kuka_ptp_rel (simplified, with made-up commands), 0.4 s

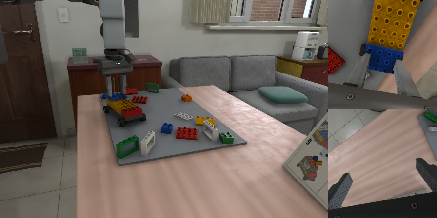R joints 147 2 -135 110 -33 41 -164, 457 -74 1162, 0 0 -100, 0 100 0, 110. L joints 102 73 -118 134 -76 -9 -85, 330 426 917, 0 0 -100, -82 -58 0, 42. Torso joints 763. Base. Camera 510 -375 1184, -1 92 -38, 100 2 2

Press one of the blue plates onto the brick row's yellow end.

R: PTP_REL {A1 -0.24, A2 -0.47, A3 -0.01, A4 -0.70, A5 -0.06, A6 0.38, A7 -0.07}
L: PTP_REL {A1 -2.43, A2 -0.33, A3 -0.58, A4 -2.60, A5 1.92, A6 -0.94, A7 -2.48}
